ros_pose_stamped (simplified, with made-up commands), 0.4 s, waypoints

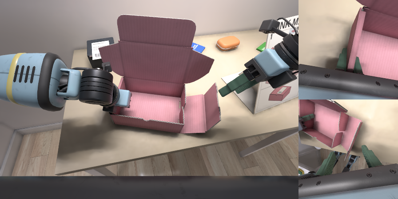R 429 -221 970, 4 44 -90, 41 -83 -38, 68. L 486 107 822, 40 -6 -91, -15 -99 0, 9. Base. Head 0 56. Camera 191 -1 1274, 56 0 -83, 0 -100 0
right_pose: {position: {x: 0.4286, y: -0.2213, z: 0.9697}, orientation: {x: -0.953, y: -0.202, z: -0.065, w: 0.215}}
right_gripper: {position: 0.0676}
left_pose: {position: {x: 0.4856, y: 0.1072, z: 0.8218}, orientation: {x: 0.975, y: -0.075, z: 0.207, w: 0.015}}
left_gripper: {position: 0.0093}
base: {forward: 0.0000, left: 0.0000, turn_left: 0.000}
head: {pan: -0.001, tilt: 0.976}

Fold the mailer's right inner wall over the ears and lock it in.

right_pose: {position: {x: 0.4324, y: -0.2768, z: 0.9553}, orientation: {x: -0.959, y: 0.035, z: -0.029, w: 0.281}}
left_pose: {position: {x: 0.4878, y: 0.1092, z: 0.8023}, orientation: {x: 0.974, y: -0.076, z: 0.212, w: 0.016}}
left_gripper: {position: 0.0080}
base: {forward: -0.0001, left: 0.0001, turn_left: 0.000}
head: {pan: 0.001, tilt: 0.977}
